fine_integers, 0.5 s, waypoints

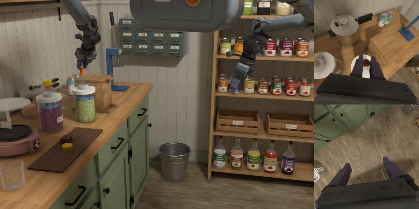R 466 -30 242, -2 29 -96, 100 0 -2, 94. L 324 745 295, 28 61 -74, 91 -41 0, 22. Base. Camera -988 -455 657, 82 47 -31, 50 -87 -1
46577,-2967,24248,-20527,-20523,-2823,9400,32376,74489,29517,-21975,-14157,-8456,2230,0,0,0

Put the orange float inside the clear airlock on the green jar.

46584,-2967,24250,-20527,-20522,-2824,9400,32386,74416,28827,-22055,-14074,-8489,1845,8,6,-2
